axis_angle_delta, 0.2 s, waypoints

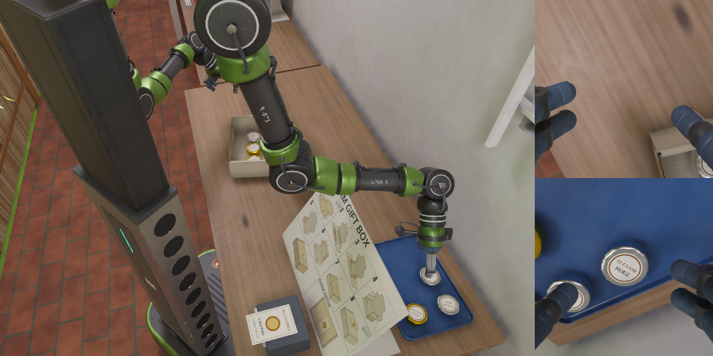R 313 -615 109, 8 -13 -99, 86 51 0, 67, tips 0 -43 146, 12 41 147, -12 42 147. L 484 301 164, 31 18 -93, 38 -92 -6, 69, tips 0 44 145, 12 -43 147, -12 -42 147. Base. Camera -351 -675 1052, 49 46 -74, 65 -76 -4

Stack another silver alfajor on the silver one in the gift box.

right position: 0.0 0.0 0.1; rotation: -0.95 0.19 0.24 0.1; gripper: 6.8; thumb: 0.0 0.0 0.0; index: 0.0 0.0 0.0; middle: 0.0 0.0 0.0
left position: 0.0 0.0 0.0; gripper: 7.0; thumb: 0.0 0.0 0.0; index: 0.0 -0.1 0.0; middle: 0.0 -0.1 0.0
base: 0.0 0.0 0.0
